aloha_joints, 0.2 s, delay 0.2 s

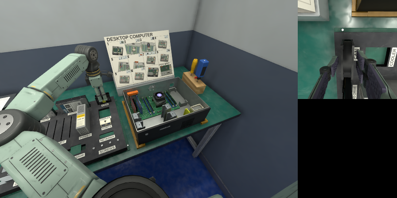R joints -46 97 83 83 84 98 52, 803 42 53, 0 0 -100, -100 -1 0, 40. Torso joints 613. Base. Camera 233 -29 513, 67 -26 -69, -36 -93 0
[-0.801, 1.693, 1.446, 1.447, 1.468, 1.708, 0.903, 0.33, 0.613, 0.000, 0.000, 0.000]

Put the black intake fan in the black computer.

[-0.799, 1.691, 1.449, 1.448, 1.469, 1.708, 0.901, 0.33, 0.613, 0.000, 0.000, 0.000]
